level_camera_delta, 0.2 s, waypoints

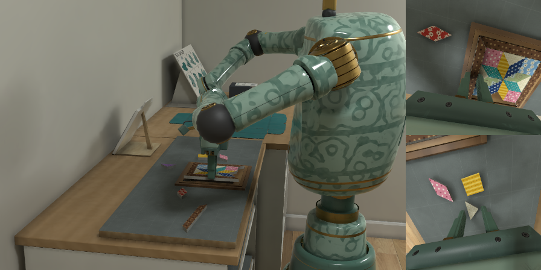R 26 542 1824, 0 100 0, -99 0 13, 35. L 31 538 1517, 0 100 1, 18 -1 98, 16. Base. Camera 594, 0 27 96, 100 -1 0

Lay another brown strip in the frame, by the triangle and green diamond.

R501506501500499501500 L500506501500500500495
